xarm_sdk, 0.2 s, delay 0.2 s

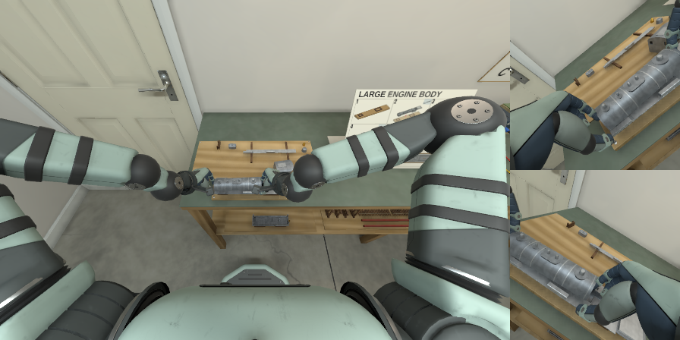R 415 -23 938, -3 37 -93, 100 -2 -4, 17, tips 13 19 105, 12 61 105, 5 37 62, -8 34 56. L 414 147 938, -3 -25 -97, -100 -1 4, 16, tips 12 -19 105, 13 -59 105, 6 -36 62, -9 -34 56. Base. Head 0 55. Camera 127 0 1455, 57 0 -82, 0 -100 0
right.set_servo_cartesian([415.1, -23.5, 937.5, -177.4, -21.8, 87.8])
right.set_gripper_position(183)
right.move_thumb(12.6, 18.8, 104.9)
right.move_index(12.5, 60.7, 105.3)
right.move_middle(5.4, 36.8, 62.3)
right.move_ring(-8.1, 34.1, 55.6)
left.set_servo_cartesian([414.0, 147.0, 938.0, 177.8, -14.7, -89.0])
left.set_gripper_position(164)
left.move_thumb(12.3, -19.4, 105.0)
left.move_index(12.5, -59.0, 105.3)
left.move_middle(5.5, -36.2, 62.2)
left.move_ring(-8.5, -33.6, 55.6)
base.move(0.0, 0.0, 0.0)
head.move(0.0, 55.1)

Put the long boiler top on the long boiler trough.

right.set_servo_cartesian([413.1, -16.5, 931.7, -177.6, -23.6, 87.6])
right.set_gripper_position(168)
right.move_thumb(12.7, 19.2, 105.1)
right.move_index(15.5, 56.9, 105.6)
right.move_middle(5.3, 36.8, 62.4)
right.move_ring(-8.1, 34.1, 55.7)
left.set_servo_cartesian([417.2, 142.6, 938.2, 177.9, -13.9, -90.7])
left.set_gripper_position(156)
left.move_thumb(12.4, -19.5, 105.0)
left.move_index(15.1, -57.2, 105.2)
left.move_middle(5.4, -36.5, 61.5)
left.move_ring(-8.5, -33.6, 55.7)
